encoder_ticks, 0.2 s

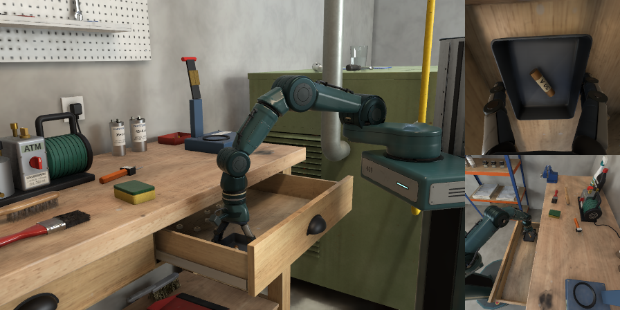R joints 50 -66 66 74 0 40 60, 536 -2 743, 0 0 -100, 71 -70 0, 106, tips 0 -63 123, 10 62 123, -10 62 123. Torso joints 641. Camera 700 931 1203, -17 -96 -22, -98 18 -2
2619,1302,2798,2894,2046,2501,2733,106,0,-63,123,10,62,123,-10,62,123,641

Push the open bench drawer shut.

2623,1298,2773,2905,2046,2514,2735,106,0,-63,123,10,62,123,-10,62,123,641
